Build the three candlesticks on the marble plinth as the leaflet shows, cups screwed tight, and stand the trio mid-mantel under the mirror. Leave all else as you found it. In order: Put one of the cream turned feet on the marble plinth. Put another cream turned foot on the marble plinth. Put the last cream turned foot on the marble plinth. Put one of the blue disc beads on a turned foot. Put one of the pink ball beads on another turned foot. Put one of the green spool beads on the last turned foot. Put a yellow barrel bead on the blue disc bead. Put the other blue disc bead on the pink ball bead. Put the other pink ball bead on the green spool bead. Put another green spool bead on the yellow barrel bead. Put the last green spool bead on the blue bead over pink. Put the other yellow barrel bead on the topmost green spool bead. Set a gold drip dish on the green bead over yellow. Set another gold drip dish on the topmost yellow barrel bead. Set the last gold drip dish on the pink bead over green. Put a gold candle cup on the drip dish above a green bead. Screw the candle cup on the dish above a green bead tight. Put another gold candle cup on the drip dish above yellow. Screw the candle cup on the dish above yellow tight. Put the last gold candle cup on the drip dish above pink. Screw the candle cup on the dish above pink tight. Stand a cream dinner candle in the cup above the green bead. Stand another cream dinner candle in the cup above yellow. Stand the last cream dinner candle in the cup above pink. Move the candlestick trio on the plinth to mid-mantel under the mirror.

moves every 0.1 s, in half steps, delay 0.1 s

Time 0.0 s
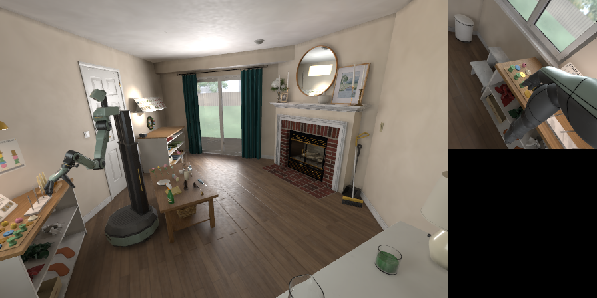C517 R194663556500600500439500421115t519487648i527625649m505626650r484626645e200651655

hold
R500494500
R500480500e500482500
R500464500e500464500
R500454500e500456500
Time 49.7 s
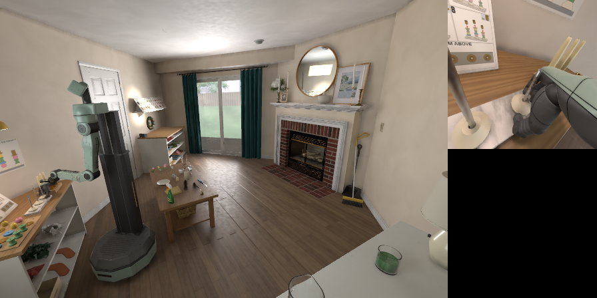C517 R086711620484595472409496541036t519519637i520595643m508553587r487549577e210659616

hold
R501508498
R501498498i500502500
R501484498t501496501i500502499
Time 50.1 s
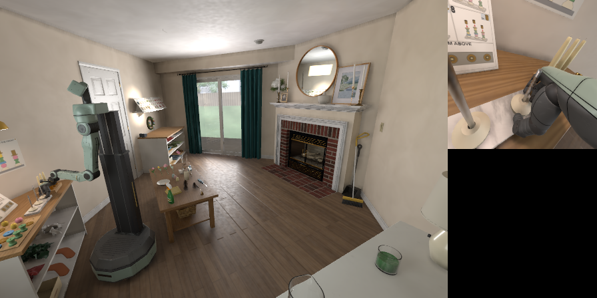C517 R086711620484595472409497541038t520518638i519598642m508553589r487548580e210659616

R504458500i500499499
R513438505t500501500i501496498
R532426516500498500500i501496498
R549424523499496497500
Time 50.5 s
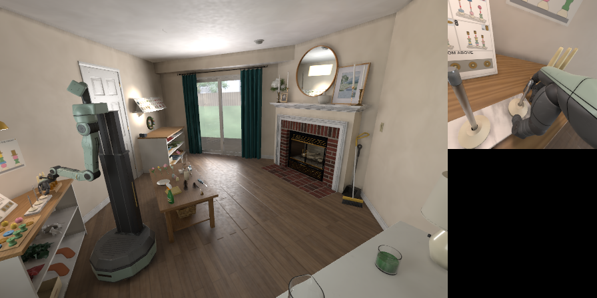C517 R088701620484595472409496541039t520516638i520597641m508553589r487548580e211659616

R557426516i500499499
R562430500498496499500t500501497i500498497
R562442471t501504492i501496492
R561458440499496497500t500503500i500497500r500500499
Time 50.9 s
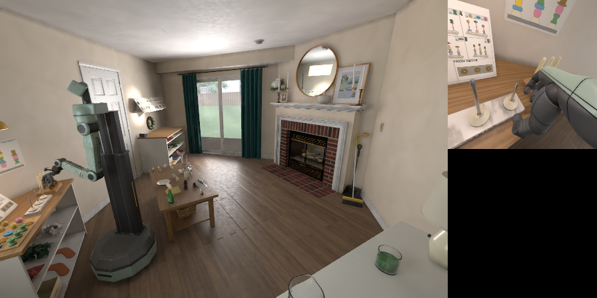C517 R101685622485595472408497539036t520518636i520594637m508553589r487548580e218660616

R555478419499494497500t500501499i500500499r500501500
R548490408t500501500i500499499r500501500
R544496403498496499500t501505497i501495496m500500498r500500499
R542500402498496499500t501501497i500500499m500500501r500499500
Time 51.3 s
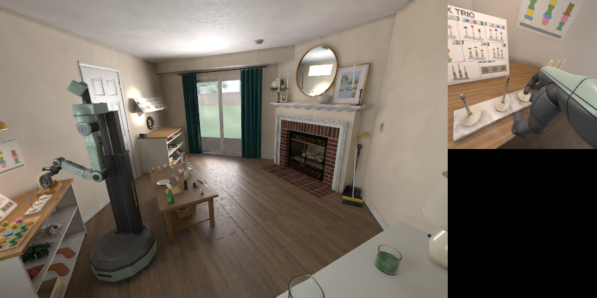C517 R112680604486595472407497537031t520521634i521591634m508553589r487549579e229661614

R540502401499496497500t500502499i500498500m500500499r500500499
R541500399t500498499i500502499m500500501r500500501
R540500401498496499500t500500501i500499499
R540502401t501499499i500502499
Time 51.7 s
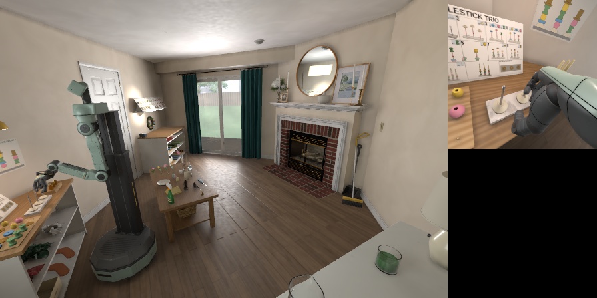C517 R122680582487595472406498535029t521523632i521590633m508553589r487549579e235661615

R539504403497496498500
R536506401497494498500
R532508399t500499499
R529510397498496499500
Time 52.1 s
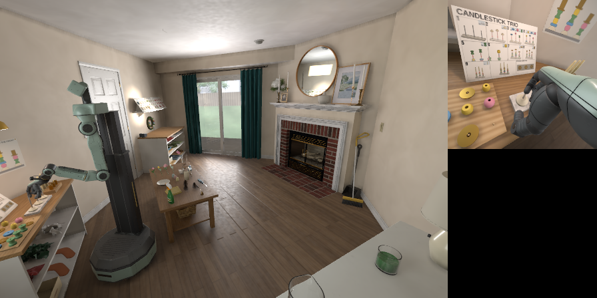C517 R130681560488595471405498532031t522522631i521591632m508553589r487549580e234661617

R524514396498496499500
R523518398499496497500
R520520399
R517520397497496498500
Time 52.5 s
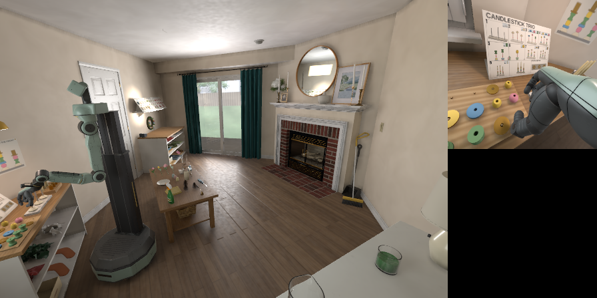C517 R136685538489595471405498531031t522522630i521591632m508553589r487549580e227661611

R517520397
R516522399498496499500
R516522399498496499500
R516522399498496499500
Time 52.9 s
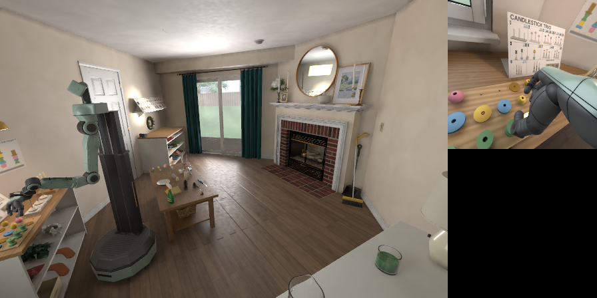C517 R139690515490595470404499529031t522522630i521591632m508553589r487549580e220659600

R516522399498496499500
R517522397498496499500
R516520399498496499500
R515522405
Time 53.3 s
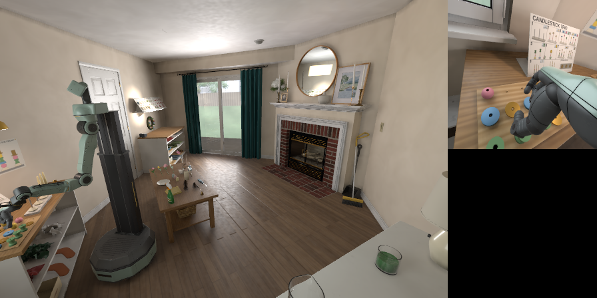C517 R143695492491595469404500526031t522522630i521591632m508553589r487549580e215656585

R512530422498496499500
R509536443
R505532471
R500526491
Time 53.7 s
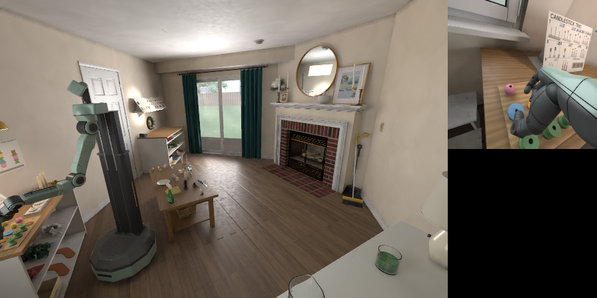C517 R146702476492595469403500524031t522522630i521591632m508553590r487549580e212650572

hold
R499504502500500500500
hold
hold
hold
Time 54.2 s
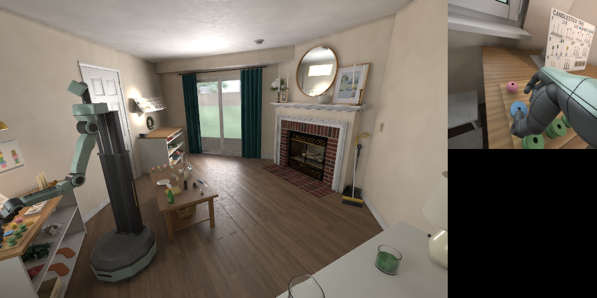C517 R146704476492595469403500524031t522522630i521591632m508553590r487549580e212650571

R499508502
R499518502
R500530500
R500538500
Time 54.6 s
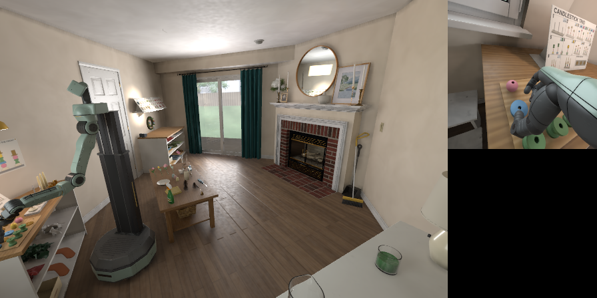C517 R146707476492595469403500524031t522522630i521591632m508553589r487549580e212650571

R502536501
R502530501
R500520500
R500514500
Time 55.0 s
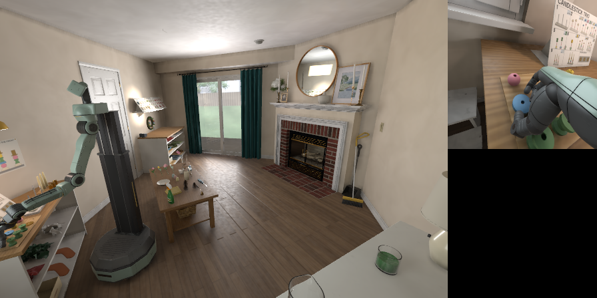C517 R146715476492595469403500524031t522522630i521591632m508553590r487549580e212649570

R500508500
R500502500
hold
Rt500502498i500498498
Rt501505498i501495498
Ri501495499
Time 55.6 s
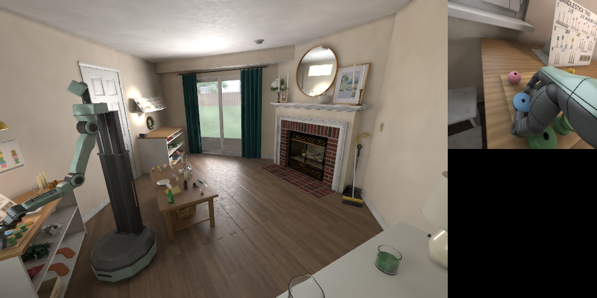C517 R146716476492595469403500524030t522522630i522591632m508553589r487549580e212649570

Rt500501500i500499500
Rt499501501i500497499m500500499r500500499
Rt500505500i501494498m500500496r500500496
R500498500t500508499i501491497
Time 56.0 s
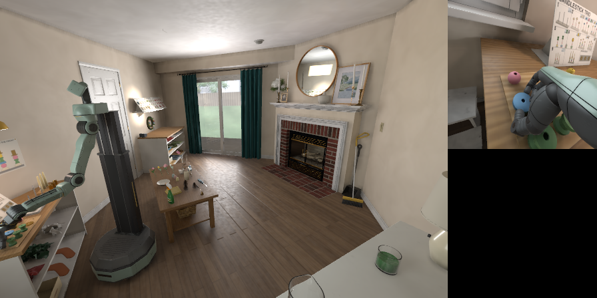C517 R146716476492595469403500524027t522524629i522588631m508553589r487549580e212649570

R500492500m500500496r500500496
R500484500t501510497i501491498m500500496r500500497
R500470500m500500496r500500497
R498456503m500500496r500501497
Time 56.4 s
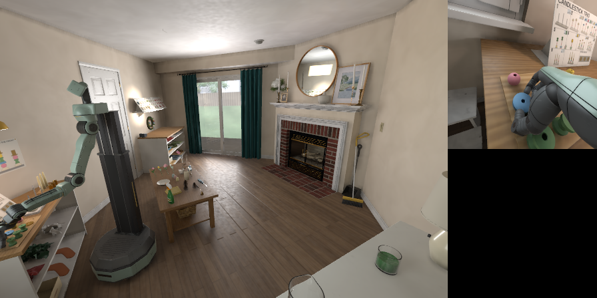C517 R146714476492595469403500524025t522525630i522586630m508553584r487549574e212649570

R493448517m500500496r500501497
R487448536500502500500
R476454562500504500500t501509497m500500497r500501497
R468464585500504500500
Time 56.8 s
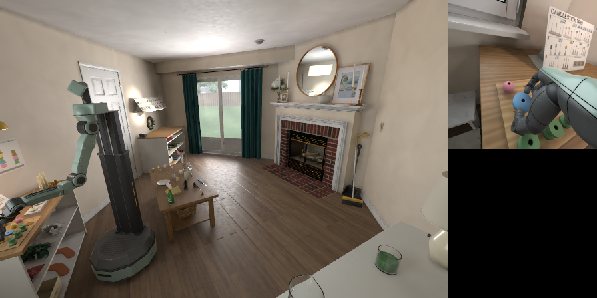C517 R144703480492595468403500525025t522526629i522586630m508553579r487550571e213651574

R464470597500506500500m500501498r500501498
R461470597500506500500
R461472597502506501500
R462472596502506501500
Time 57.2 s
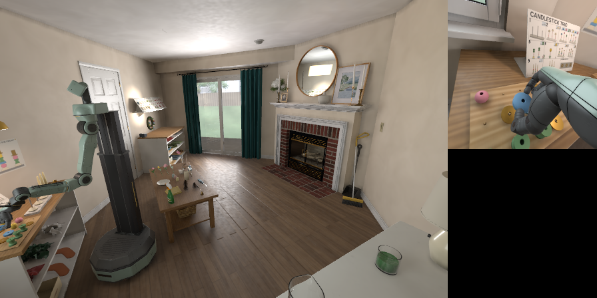C517 R136696500491594468404500529025t522526629i522586630m508554576r487551568e214656587

R463472598
R463470598500506500500
R463470598500506500500
R462470596502506501500
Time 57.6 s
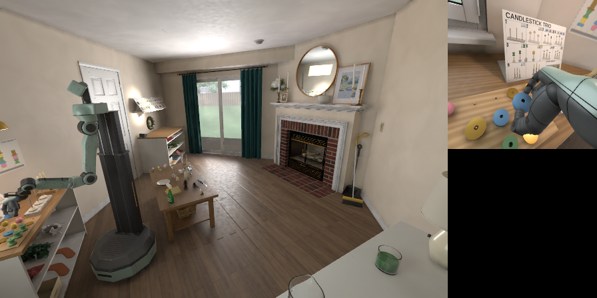C517 R128689522490594469405500532025t522526629i522586630m508554576r487551568e217659598

R462472596502506501500
R462470596502506501500
R464470597502506501500
R464470597502506501500
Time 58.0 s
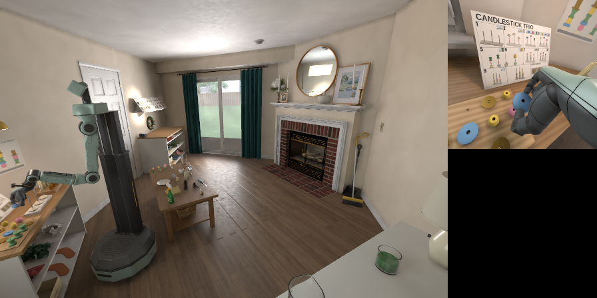C517 R120683543488594469407500536025t522526629i522586630m508554576r487551568e219660605

R463470594500506500500
R466472589500506500500
R472480574
R477492556503504499500
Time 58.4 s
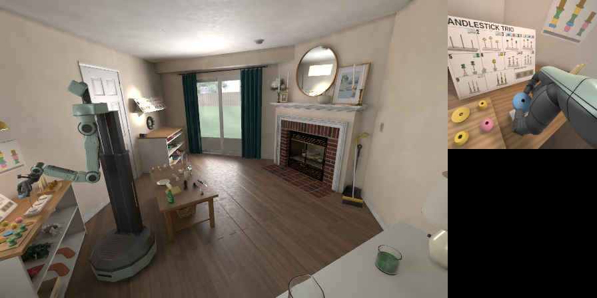C517 R112676564487594469408501539025t522526629i522586630m508554576r487551568e218660608

R486506533
R495516513502502501500
R500512504
hold
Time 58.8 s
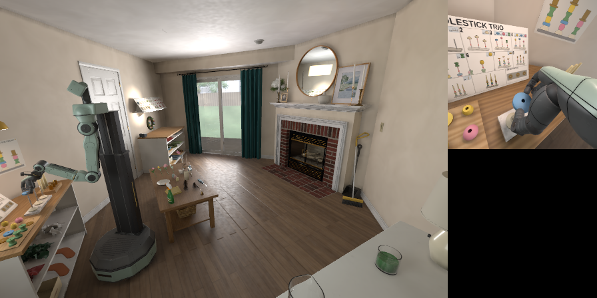C517 R109677572487595470409501541025t522526629i522586630m508554576r487551568e218660609

hold
hold
hold
R501506498498500499500
R502512501499500497500
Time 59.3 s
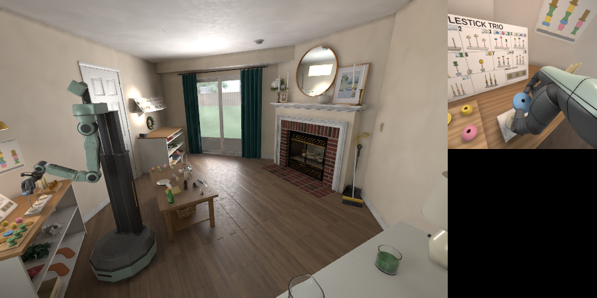C517 R109677572487595470409500541025t522526629i522586630m508554576r487551568e218660610

R502512501499500497500
R500512500
R500514500
R500516500
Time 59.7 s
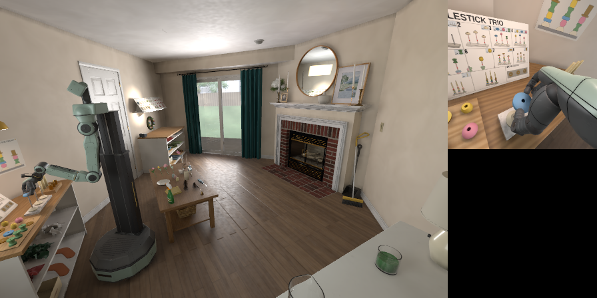C517 R109680572488595470409502541025t522526629i522586630m508554576r487551568e219660610

R500530500
R502544501
R500556500
R500562500
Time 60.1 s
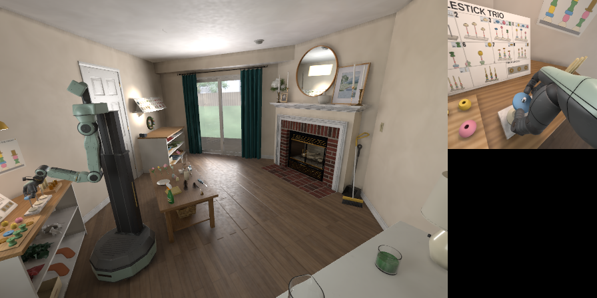C517 R109688572488595470409502541025t522526629i522586630m508554576r487551568e221660611

R500562500
R502558501
R502548501
R500536500
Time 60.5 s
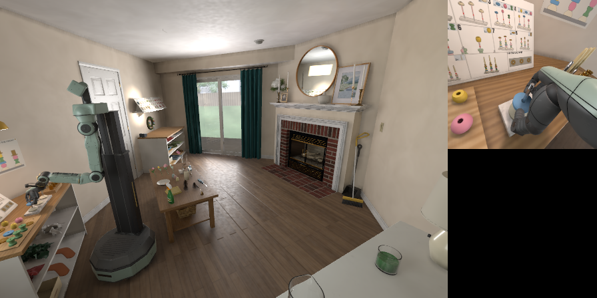C517 R109701572489595470409502541025t522526629i522586630m508554576r487551568e224661612

R500524500
R500516500t500507498i501493498r500501499
R500508500t500502499i500497499r500501500
Rt500499500i500501500r500499500
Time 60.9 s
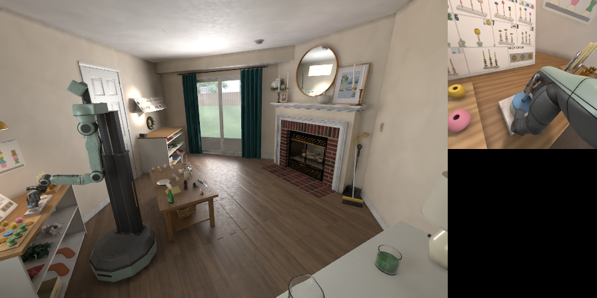C517 R109706572488595469409502541026t522525629i522587630m508554576r487552568e225661612

Rr500499501
Rt500499500
Rt500499500i500501500
Rt499497502i499503501
Rt498496502
Rt499497501m500500501
Rt500499500m500499506r500499505
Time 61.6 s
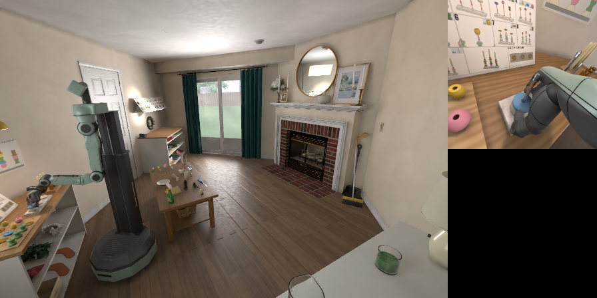C517 R109706572488595470409502541032t521521631i522591631m508554576r487551568e225661612

Rt501501499m500500507r500499506
Rm500500507r500499507
Rt500501500m500500507r500499506
Rm500499506
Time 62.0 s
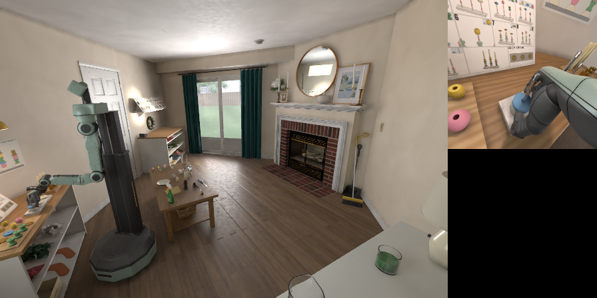C517 R109706572488595470409502541032t522521630i521591632m508553583r487549575e225661612

Rr500499503
R500498500
R500490500r500500501
R500478500
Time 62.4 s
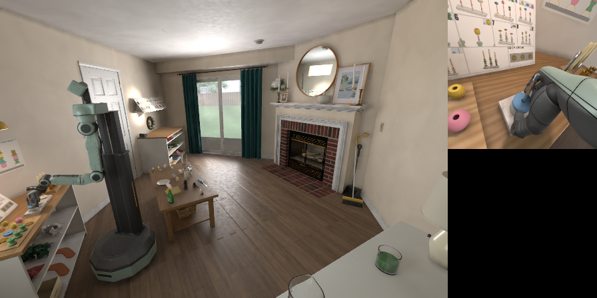C517 R109706572488595470409502541031t521521631i521591632m508552589r487548580e225661612

R500458500500498500500
R500440500
R500420500500494500500
R499408497500490500500
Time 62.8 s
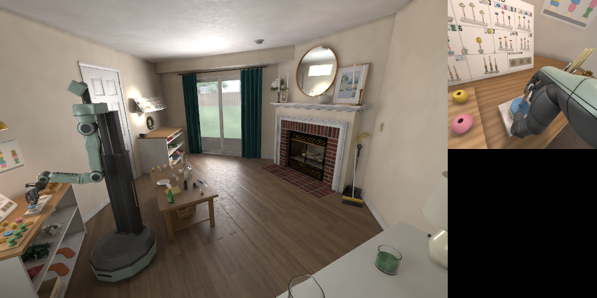C517 R109697572488594469408502540031t521521631i521591632m508552589r487548580e224661612

R500408491500490500500
R503416479500490500500t500502498i500498499
R506438462500490500500t500502500i500498500r500500499
R509466443501490498500t500504499i500495499m500500498r500500497
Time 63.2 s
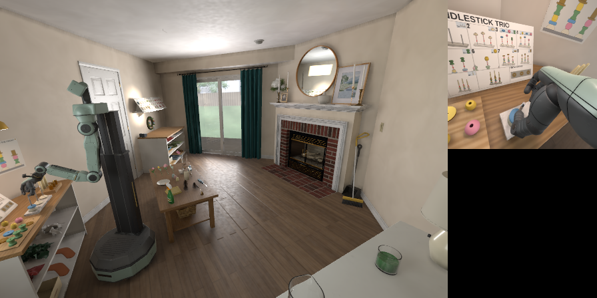C517 R109678570489594469406501534030t521522630i522591631m508552589r487548580e219660610

R513502429501490498500t500500501i500500499m500500501r499500500
R515530421500490500500t500502499i500498499m500500499r500500499
R513554425499490502500t501499499i500501500m500500501r500500502
R511568435499490502500
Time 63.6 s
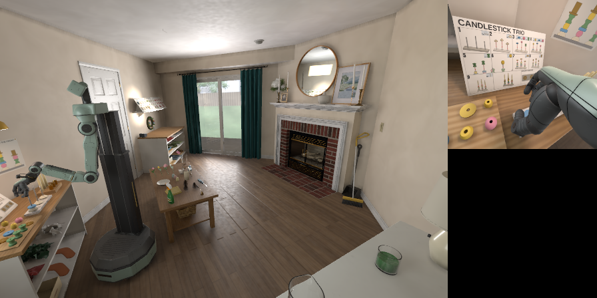C517 R112677555492595469404501527027t521524630i522588630m508552589r486548579e216660606

R510578441499490502500
R509580448499490502500i500501500
R507576463
R505564475497496501500
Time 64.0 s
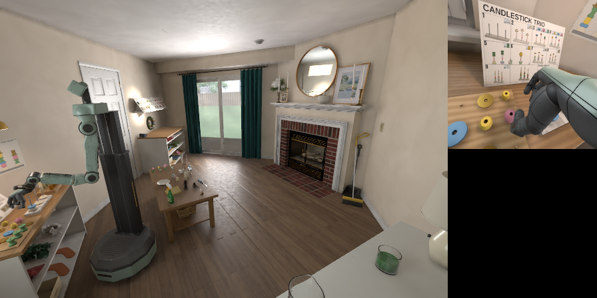C517 R114693542494595469402500519028t522524629i522589631m508552589r486548580e217660606

R504546489
R501528498
R500514500500500500500
hold
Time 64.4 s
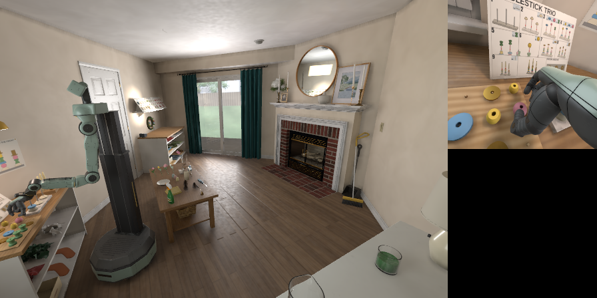C517 R115704538494594468402500517028t522524629i522589631m508552589r486548580e218660606

hold
hold
hold
R501510503
R502524501
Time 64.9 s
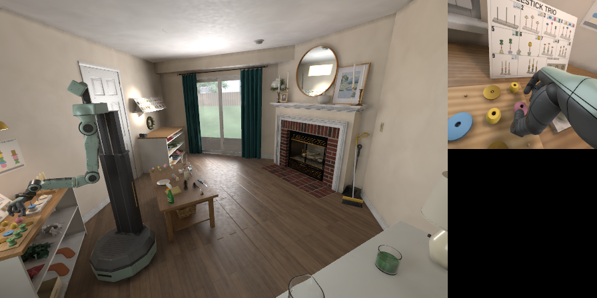C517 R115704538494595468402500517028t522524629i522589631m508552589r486548580e218660606

R500536500
R500538500
R500532500
R500522500
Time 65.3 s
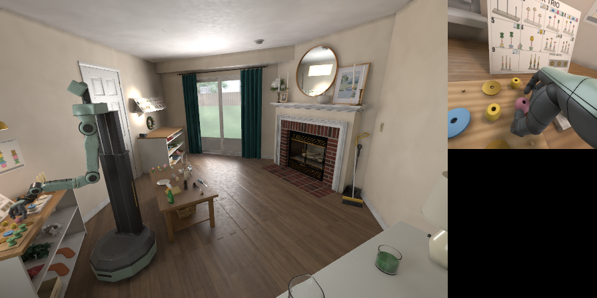C517 R115711538495595468402500517028t522524629i522589631m508552589r486548580e218660606

hold
hold
Rt500502500i500498500
Rt500505500i501495500
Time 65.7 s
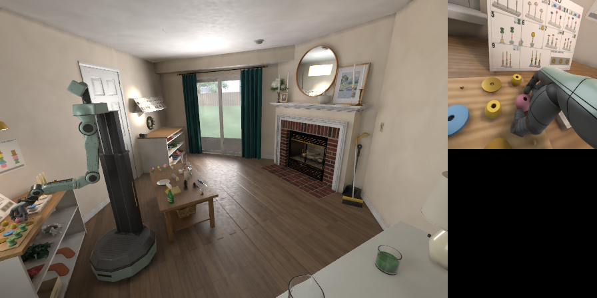C517 R115714539494595468402500517028t522524629i522589631m508552589r486548580e218660606

Rt500505500
Rt500504500i501495500
Rt500503500i500495500
Ri500495500
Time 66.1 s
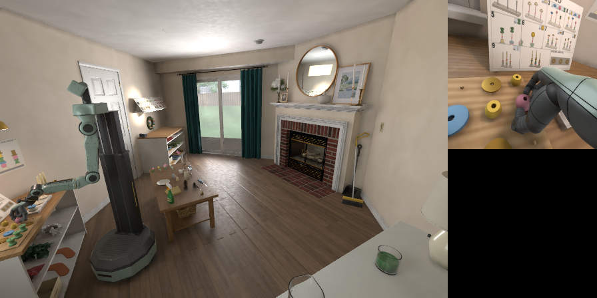C517 R115714538494595468402500517020t522528629i523584630m508552589r486548580e219660606

Rt500498500i500499500
Rt500501498i500497498m500500499r500500498
Rt500506498i501494497m500500496r500500496
Rt500508497i501493497
